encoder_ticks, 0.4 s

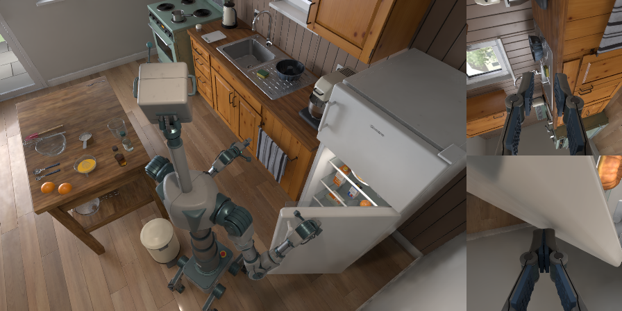R joints -7 18 46 133 37 -94 79, 356 -509 1039, 68 -14 -72, 71 -13 70, 0. L joints 12 -5 -25 119 -26 -61 100, 561 66 1103, 97 -3 -26, -25 20 -95, 24. Torso joints 474. Base. Camera -381 -519 2358, 50 37 -78, 59 -81 -1
1967,2255,2575,3557,2466,979,2952,0,2185,1988,1764,3398,1750,1359,3181,24,474,0,0,2048

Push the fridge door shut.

2075,2224,2387,3515,2315,1026,3018,0,2185,1988,1764,3398,1750,1359,3181,24,474,0,0,2048
